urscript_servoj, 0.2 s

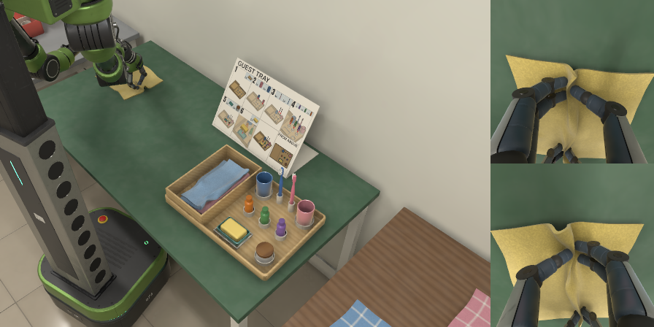R joints -43 32 46 -39 -59 -108, 558 140 17, 0 0 -100, -97 24 0, 3, tips 0 -8 142, 12 11 145, -12 14 145. L joints 12 13 75 21 -53 146, 600 304 17, 0 0 -100, 97 -24 0, 2, tips 0 5 141, 12 -15 145, -12 -12 145. Torso joints 687. Base. Camera -697 -1157 1312, 60 35 -72, 51 -86 0
servoj([-0.7438, 0.5571, 0.7983, -0.6722, -1.0357, -1.8921]) # right
rq_move(249) # right
set_thumb([0.000, -0.008, 0.142]) # right
set_index([0.012, 0.011, 0.145]) # right
set_middle([-0.012, 0.014, 0.145]) # right
servoj([0.2171, 0.2257, 1.3070, 0.3643, -0.9192, 2.5512]) # left
rq_move(251) # left
set_thumb([0.000, 0.005, 0.141]) # left
set_index([0.012, -0.015, 0.145]) # left
set_middle([-0.012, -0.012, 0.145]) # left
set_torso([0.687])
set_base([0.000, 0.000, 0.0000])

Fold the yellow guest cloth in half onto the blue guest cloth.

servoj([-0.7426, 0.5543, 0.8053, -0.6750, -1.0395, -1.8943]) # right
rq_move(255) # right
set_thumb([0.000, 0.000, 0.138]) # right
set_index([0.012, 0.002, 0.142]) # right
set_middle([-0.012, 0.005, 0.142]) # right
servoj([0.2178, 0.2273, 1.3064, 0.3681, -0.9193, 2.5495]) # left
rq_move(255) # left
set_thumb([0.000, -0.001, 0.139]) # left
set_index([0.012, -0.005, 0.142]) # left
set_middle([-0.012, -0.004, 0.142]) # left
set_base([0.000, 0.000, 0.0002])
